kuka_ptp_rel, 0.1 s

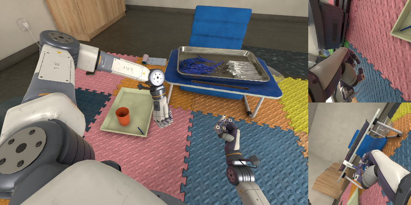R joints 28 13 -57 72 -142 -21 -92, 590 103 215, 15 97 21, 99 -16 3, 0, tips 19 36 106, 20 54 108, 6 45 62, -10 43 56, -22 42 51. L joints 98 67 -124 104 -57 57 24, 458 277 191, 47 -39 -80, 87 33 35, 5, tips 18 -33 107, 18 -62 108, 7 -43 74, -10 -41 66, -22 -39 59. Torso joints 23. Base. Head 42 46. Camera 109 54 736, 52 47 -72, 67 -74 0

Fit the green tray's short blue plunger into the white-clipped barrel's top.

R: PTP_REL {A1 0.03, A2 -0.02, A3 -0.10, A4 -0.17, A5 -0.03, A6 -0.17, A7 0.07}
L: PTP_REL {A1 -1.74, A2 -1.05, A3 0.03, A4 -2.57, A5 -2.48, A6 4.44, A7 -1.88}
L: GRIP(4.7)
SET_torso({t1 0.8})
